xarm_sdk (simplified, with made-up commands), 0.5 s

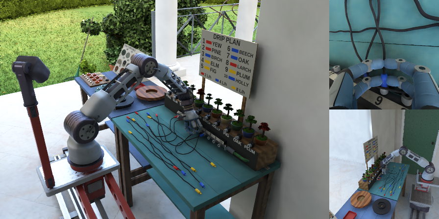R 227 -650 26, -46 2 -89, 89 -3 -46, 0, tips 19 -6 132, 18 7 131, -18 11 129, -18 -11 130. Base. Camera -831 299 915, 73 -50 -46, -56 -83 0
arm.set_servo_cartesian([227.5, -650.4, 25.8, -152.7, -0.1, 87.9])
arm.set_gripper_position(0)
arm.move_thumb(18.7, -6.4, 131.5)
arm.move_index(18.4, 6.8, 131.4)
arm.move_middle(-18.4, 10.8, 129.4)
arm.move_ring(-18.4, -11.0, 129.9)
base.move(0.0, 0.0, 0.0)

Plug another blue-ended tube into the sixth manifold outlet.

arm.set_servo_cartesian([227.2, -649.0, 26.1, -152.8, 0.0, 87.9])
arm.move_thumb(18.7, -2.4, 125.5)
arm.move_index(18.4, -3.2, 122.3)
arm.move_middle(-18.4, 0.9, 123.4)
arm.move_ring(-18.4, -0.9, 122.9)
